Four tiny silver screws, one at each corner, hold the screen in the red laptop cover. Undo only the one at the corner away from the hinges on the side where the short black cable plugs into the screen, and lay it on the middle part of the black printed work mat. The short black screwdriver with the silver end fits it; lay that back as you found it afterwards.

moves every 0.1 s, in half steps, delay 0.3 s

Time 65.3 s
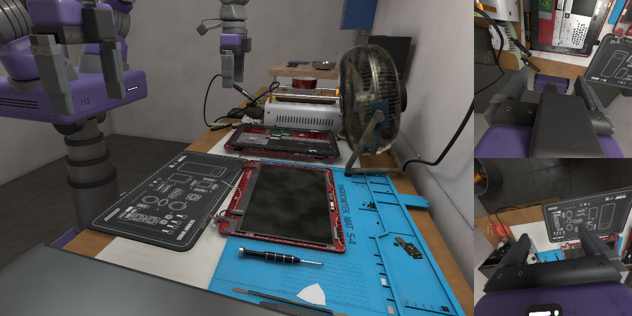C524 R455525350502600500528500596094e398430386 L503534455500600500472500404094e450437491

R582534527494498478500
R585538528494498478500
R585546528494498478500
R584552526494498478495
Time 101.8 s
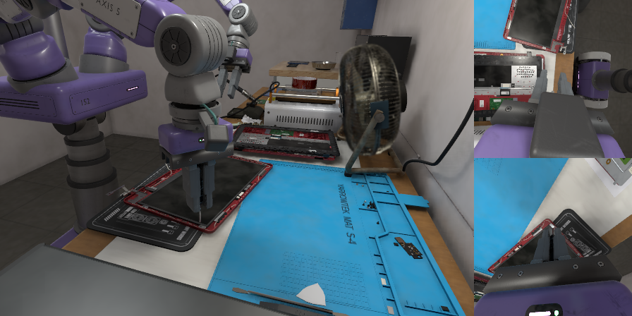C524 R493562341500600500412500452010e430481375 L497540443479582447407500536024e467456524

R499500498500616500500
R500500500500616500500
R500498500500616500500
R498500501500616500500
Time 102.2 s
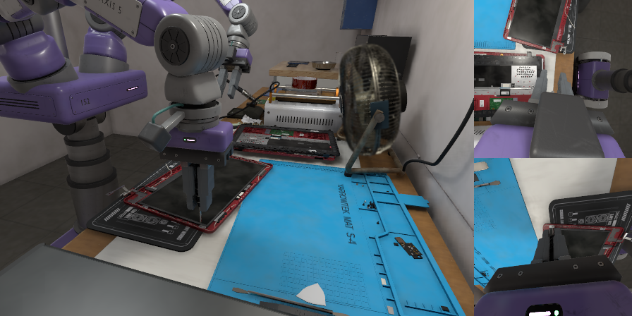C524 R493563341500600500406500533010e431480377 L497540443479582447407500536024e467456524

R498500501500616500500
R500500500500616500500
R500500500500614500500
R501500502500614500500
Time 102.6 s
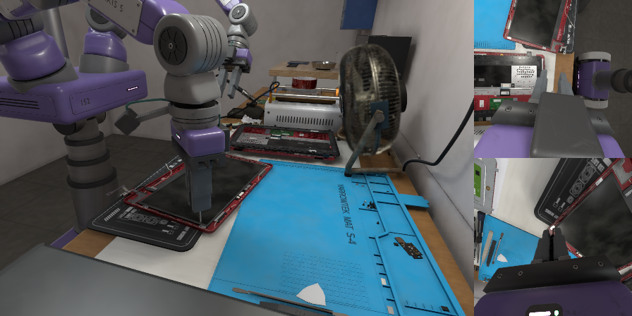C524 R492562341500600500464500593010e432479379 L497540443479582447407500536024e467456524

R500500500500616500500
R500500500500616500500
R501500502502616499500
R501500502502616499500
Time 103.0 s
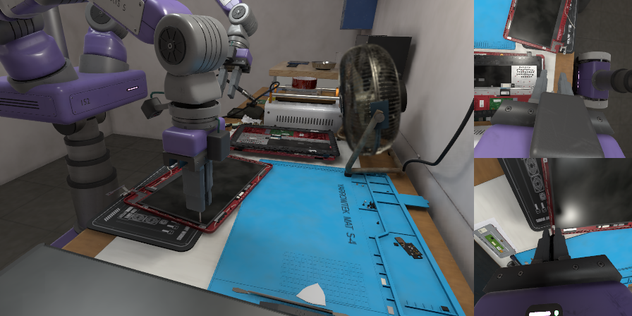C524 R492562341500600500548500588010e434478381 L497540443479582447407500536024e467456524

R500500500500616500500
R500500500500614500500
R502500499500614500500
R502500499500616500500
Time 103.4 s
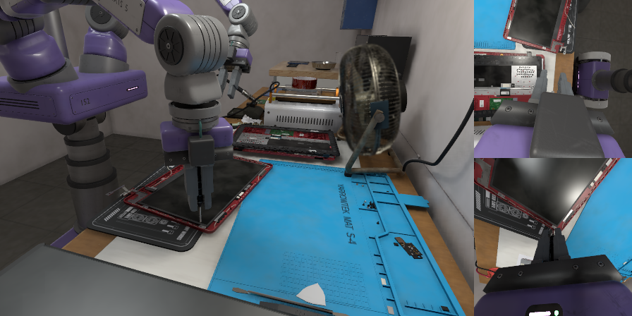C524 R492562341500600500598500519010e436478383 L497540443479582447407500536024e467456524

R500502500500616500500
R498502501500616500500
R500500500500616500500
R502500499500614500500
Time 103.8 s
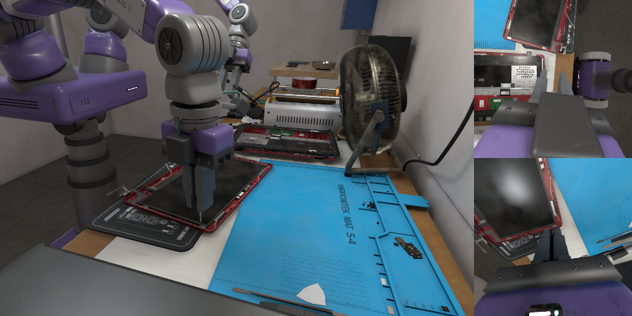C524 R493562341500600500578500438010e437479385 L497540443479582447407500536024e467456524

R502500499500604500500
R500500500500590500500
R498502501500568500500
R500502500500546500500
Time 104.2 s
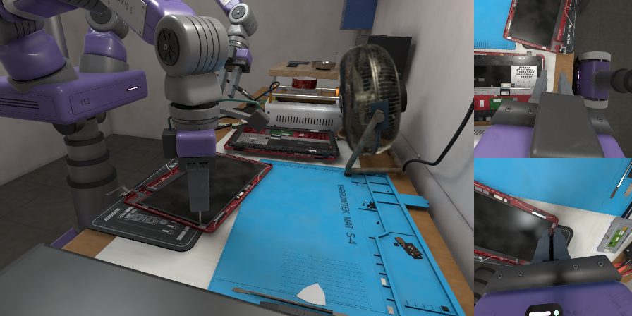C524 R493563341500600500503500400010e439479387 L497540443479582447407500536024e467456524

R500502500500522500500
R500504500500506500500
R500506500
R500506500
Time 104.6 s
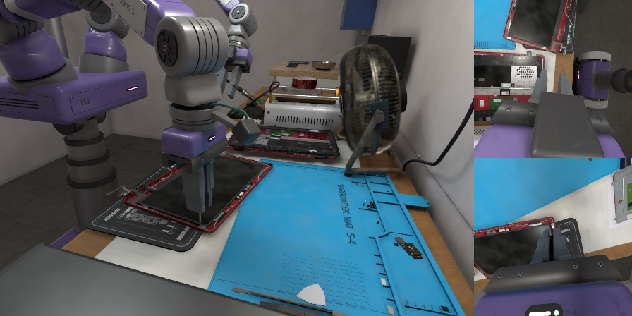C524 R493563341500600500452500412010e440480388 L497540443479582447407500536024e467456524

R500504500
hold
hold
R500508500
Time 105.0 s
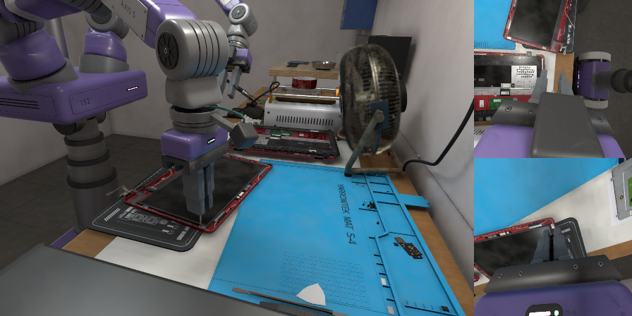C524 R493564341501600500450500413010e440480388 L497540443479582447407500536024e467456524

R500512500501498502500
R500514500501486502500
R500514500500470500500
R500514500500446500500
R498514501500424500500
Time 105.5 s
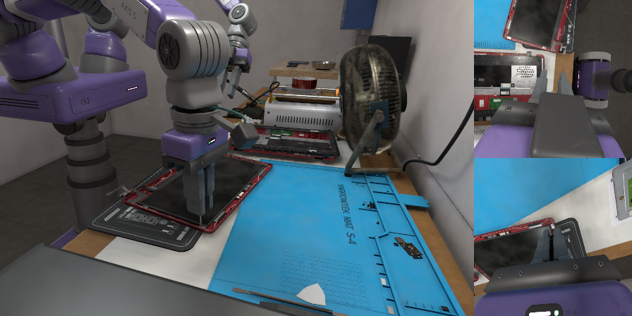C524 R493564341500600500452500413010e440481388 L497540443479582447407500536024e467456524

R498514501501406502500
R498514501501396502500
R498514501501390502500
R498514501502390499500
